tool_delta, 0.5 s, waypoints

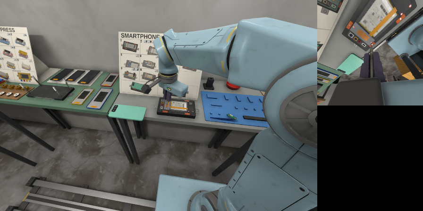R 33 328 365, 1 100 0, 75 -1 -67, 7. Base. Head 8 46. Camera 427, 0 72 70, 100 0 0

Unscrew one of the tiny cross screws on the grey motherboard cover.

R498503505501500386493 B500500500
